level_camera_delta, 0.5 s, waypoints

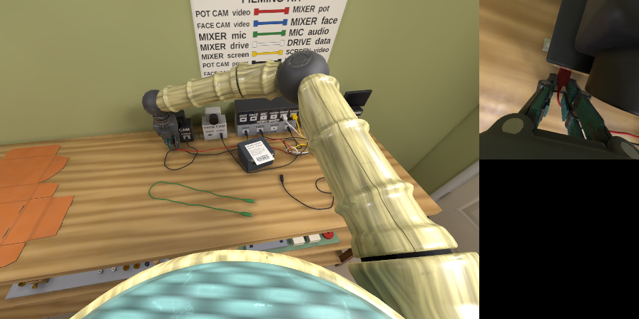R -292 591 630, -3 98 19, 99 0 16, 20. Base. Head 3 48. Camera 635, 0 75 67, 100 0 0

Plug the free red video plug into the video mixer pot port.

R502490494499500500522 B500500500
